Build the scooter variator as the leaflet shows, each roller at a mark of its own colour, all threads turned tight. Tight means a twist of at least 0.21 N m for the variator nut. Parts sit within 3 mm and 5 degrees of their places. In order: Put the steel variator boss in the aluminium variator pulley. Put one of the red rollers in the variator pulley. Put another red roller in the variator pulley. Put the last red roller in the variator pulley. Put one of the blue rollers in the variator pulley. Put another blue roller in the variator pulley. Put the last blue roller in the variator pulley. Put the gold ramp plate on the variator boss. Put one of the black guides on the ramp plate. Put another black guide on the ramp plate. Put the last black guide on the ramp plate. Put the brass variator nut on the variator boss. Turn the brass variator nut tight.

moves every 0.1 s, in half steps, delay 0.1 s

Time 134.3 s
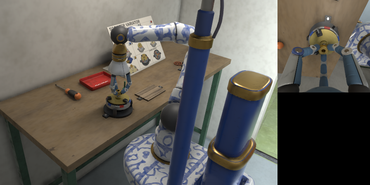C530 R485642496500600500551500414023t500479646i517509647m484509646e566579501

R500512500t500507497i491494495m508496496
Rt500508497i489493495
Ri489493494m509495496
hold
R500504500500508500500
R500504500500548500500
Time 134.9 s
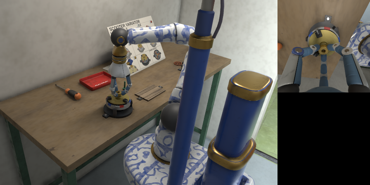C530 R485643496500600500550500414023t500480646i517509646m484509646e566579501

R498504500500592500500e499456449
R500504500498616500500
R500506500498620502500
R500504500498622500500
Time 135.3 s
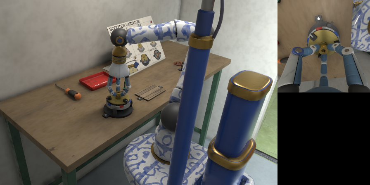C530 R485643496500600500488500401022t500479646i517509646m485510646e565569488

R500504500498622500500e476452420
R500506500498622500500
R500506500500622500500i489495496m508494497
R500506498500622500500e469472431
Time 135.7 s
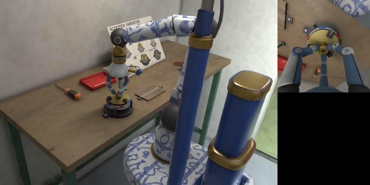C530 R485643496500600500417500445022t500479646i517508646m485509646e559559471

R500506498498622502500
R500506500498622502500
R500506498498622500500e473488458
R500506498498622500500
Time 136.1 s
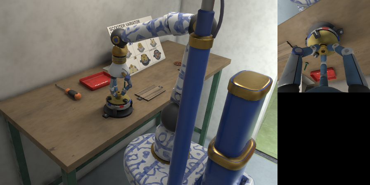C530 R485643496500600501404499528023t500479646i516509646m483509647e554556460

R500506498498622500500
R498506498498622500500
R498506498498622502500t500509496i491494496m510494495
R498506498498622502500e491496489
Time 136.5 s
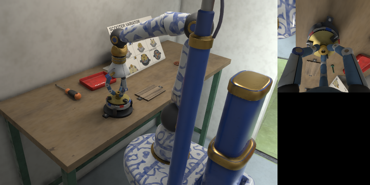C530 R485643496500600500460500592023t500480646i516509646m483509647e550555455

R498506498498622500500
R498506498498622500500
R498504498500622500500
R498506498500622500500
